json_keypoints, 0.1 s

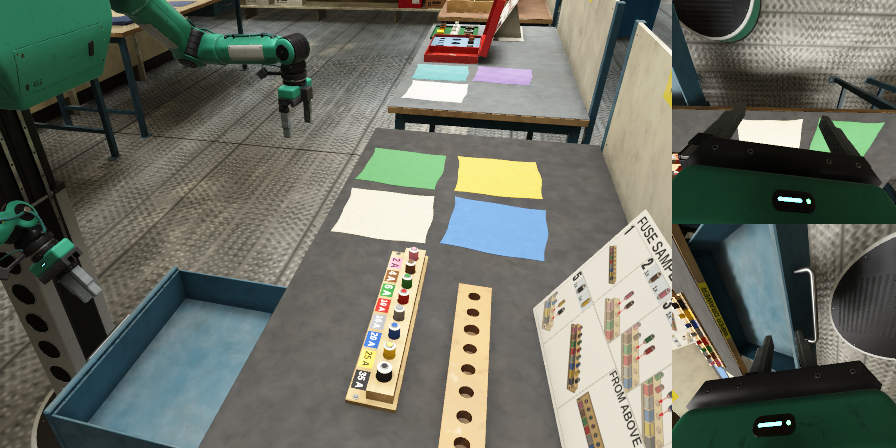R 146 -141 848, 62 0 -79, -79 1 -62, 32. L 428 458 1022, 1 0 -100, 16 99 0, 110. Base. Camera 909 -811 1555, -24 81 -54, 96 27 -3
{"right": {"points": [72.2, -141.1, 942.8, 166.5, -140.9, 864.2, 125.7, -140.3, 832.3]}, "left": {"points": [427.8, 458.3, 1141.6, 438.8, 522.4, 1021.6, 418.1, 394.0, 1021.6]}, "base": [0.0, 0.0, 0.000]}

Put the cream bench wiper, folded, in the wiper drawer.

{"right": {"points": [98.3, -138.7, 976.7, 187.0, -138.8, 891.8, 144.1, -138.3, 862.8]}, "left": {"points": [427.7, 458.6, 1141.6, 438.7, 522.7, 1021.6, 418.0, 394.3, 1021.6]}, "base": [-0.2, 0.0, 0.000]}
